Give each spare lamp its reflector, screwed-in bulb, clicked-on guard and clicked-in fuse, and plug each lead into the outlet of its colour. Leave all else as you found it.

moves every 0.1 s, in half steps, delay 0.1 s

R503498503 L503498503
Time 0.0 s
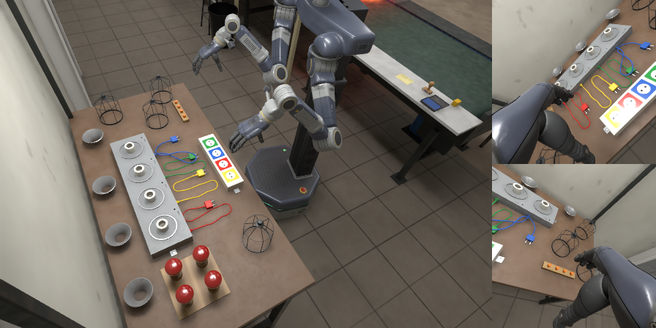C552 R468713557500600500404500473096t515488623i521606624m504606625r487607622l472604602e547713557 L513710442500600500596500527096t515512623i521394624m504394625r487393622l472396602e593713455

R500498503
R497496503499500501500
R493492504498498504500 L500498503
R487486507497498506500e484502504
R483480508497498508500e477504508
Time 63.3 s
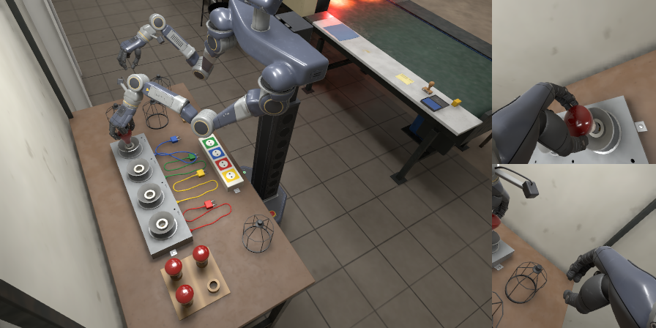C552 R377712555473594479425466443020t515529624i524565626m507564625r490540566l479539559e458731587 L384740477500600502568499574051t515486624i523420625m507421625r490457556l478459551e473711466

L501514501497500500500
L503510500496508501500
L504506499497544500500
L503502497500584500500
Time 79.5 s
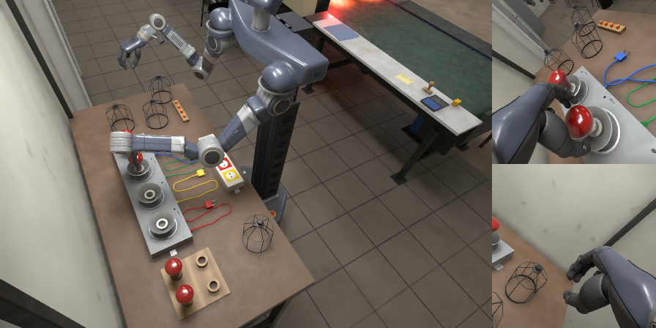C552 R377712555473594479425466443020t515529624i524565626m507564625r490540566l479539559e458731587 L402742446500600500536500407068t515495624i524412626m506412625r490460564l478461558e481711430

L521436464500488500500r500500502
L537472432500478500500
L549502409500472500500e548528460
L549510404500470500500
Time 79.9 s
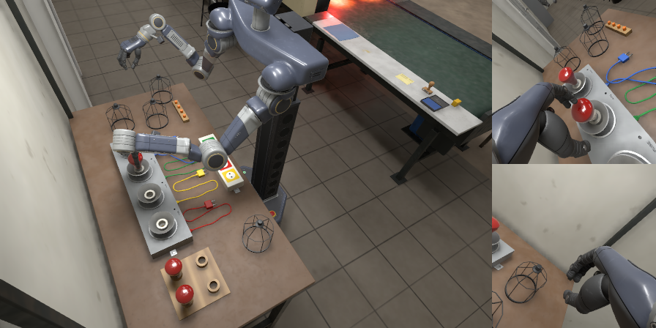C552 R377712555473594479425466443020t515529624i524565626m507564625r490540566l479539559e458731587 L407733435500600500548500412068t515495624i524412626m506412625r490460566l479461559e483711426

L549512407500470500500
L549512407500470500500
L549512407500470500500
L549512407500470500500
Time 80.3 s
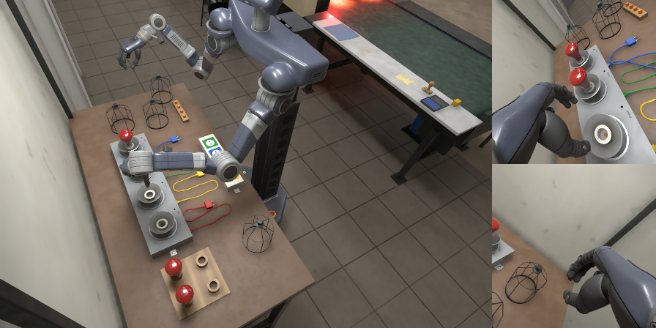C552 R377711555473594479425466443020t515529624i524565626m507564625r490540566l479539559e458731587 L418735414500600500567500425068t515495624i524412626m506412625r490460566l479461559e494717419

L549512407500468500500
L549512407499468499500
L551512408499470499500
L549512409500470500500
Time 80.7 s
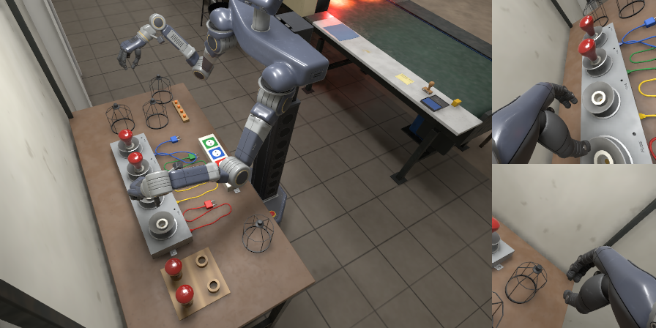C552 R377711555473594479425466443020t515529624i524565626m507564625r490540566l479539559e458731587 L428738393500600500583500444068t515495624i524412626m506412625r490460566l479461559e503720415

L548510408500470500500
L549510407500470500500
L548512408500470500500
L548512408497470500500
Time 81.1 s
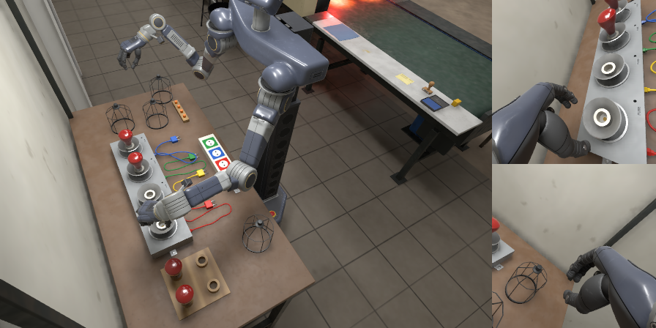C552 R377711555473594479425466443020t515529624i524565626m507564625r490540566l479539559e458731587 L439741373500600501593500464068t515495624i524412626m506412625r490460566l479461559e509720411

L548510408497470500500
L549510407500470500500
L548516411500472500500
L545526419497474500500
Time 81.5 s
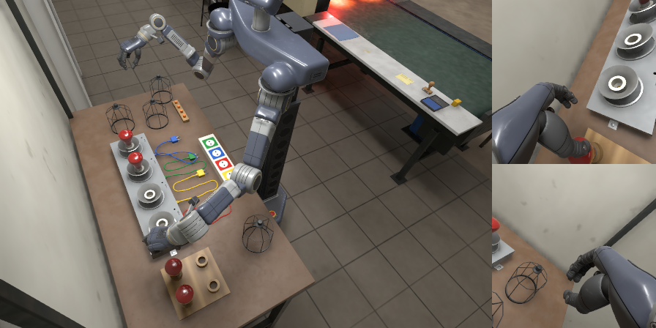C552 R377711555473594479425466443020t515529624i524565626m507564625r490540566l479539559e458731587 L448743354500600501599500484068t515495624i524412626m506412625r490460566l479461559e513716406

L533542441497480500500
L515558472500490500500
L504554493
L500530503
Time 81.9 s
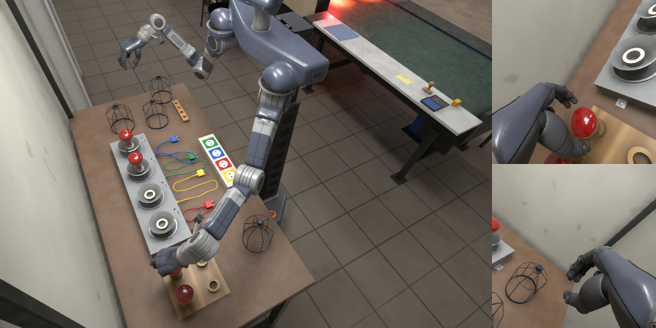C552 R377711555473594479425466443020t515529624i524565626m507564625r490540566l479539559e458731587 L455755341500600501600500498068t515495624i524412626m506412625r490460566l479461559e516714404

L501510504
hold
L501500501
hold
hold
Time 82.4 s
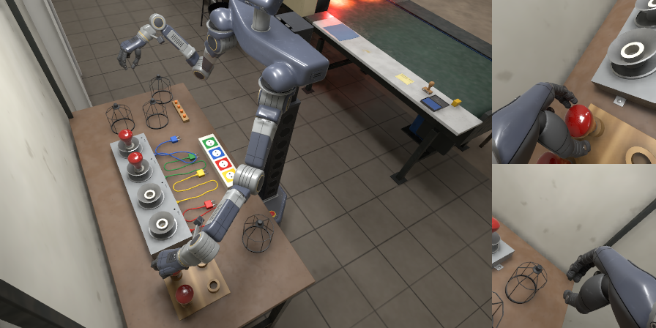C552 R377711555473594479425466443020t515529624i524565626m506564625r490540566l479539559e458731587 L455757341500600500600500498068t515495624i524412626m506412625r490460566l479461559e516715404

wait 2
L501498504
hold
L500498503
hold
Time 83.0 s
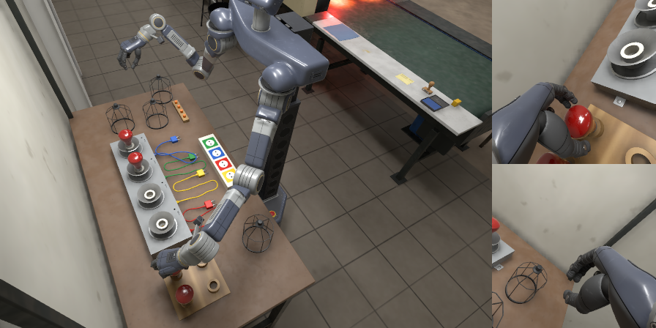C552 R377711555473594479425466443020t515529624i524565626m507564625r490540566l479539559e458731587 L454757342500600500600500498068t515495624i524412626m506412625r490460566l479461559e516716405

hold
Lt500495500i500503500m501504500
Lt500494500i500504500m501505500
L503500500i500504500m500505500
Lt500495500i500504500m500505500
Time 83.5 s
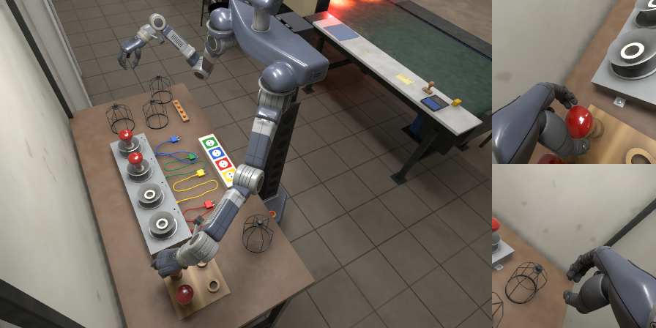C552 R377711555473594479425466443020t515529624i524565626m507564625r490540566l479539559e458731587 L454757342500600500600500498062t515491624i524414626m507415625r490460566l479461559e516715404

Lt500496500i500504500m500505500
Lt500496500i500505500m500505500
Lt500501500i500505500m500499500
Li500505500m500499500
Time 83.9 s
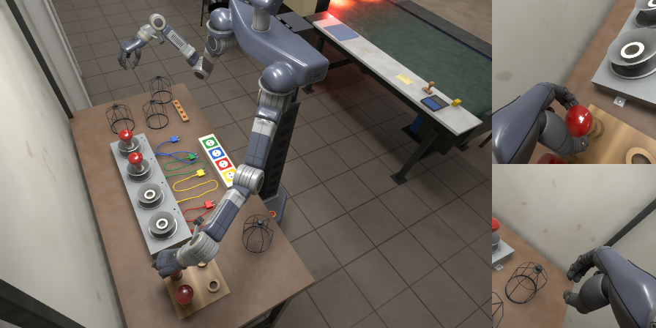C552 R377711555473594479425466443020t515529624i524565626m507564625r490540566l479539559e458731587 L454757341500600500600500498053t515488624i524420626m506420625r490460566l479461559e516715404

Lt500495500i500501500m500503500
Lt501487499i499503499m500507499r500499498l500500498
Lt501480498i499506499m500509498r500500497
Li499508499r500500497l501500497
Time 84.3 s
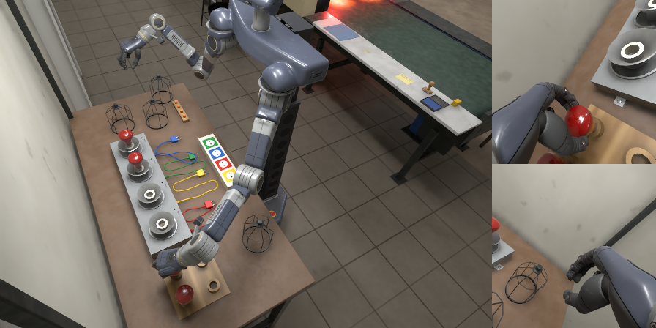C552 R377711555473594479425466443020t515529624i524565626m507564625r490540566l479539559e458731587 L454757341500600500600500498052t515487624i524421625m506420625r490460565l479461558e516715404

Lt501482497i499509499m500510498r500500497
Lr500500497l501499498
Lr500500497l500500498
Lr500500497l500500498
hold
Lr500499498l500499498
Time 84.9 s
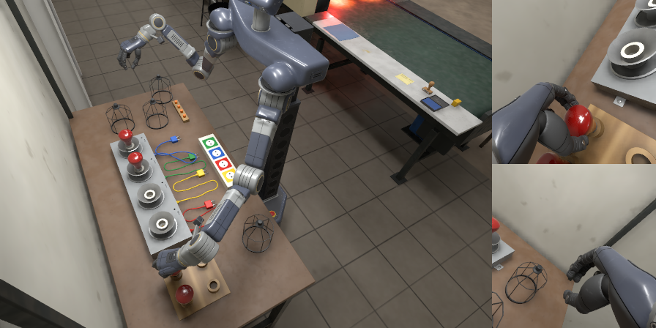C552 R377711555473594479425466443020t515529624i524565626m507564625r490540566l479539559e458731587 L454758341500600500600500498050t515486624i524421625m506421625r490460560l479460555e516715404

hold
hold
Lr499499499l500499498
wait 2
L501492501r500499499
L501482501
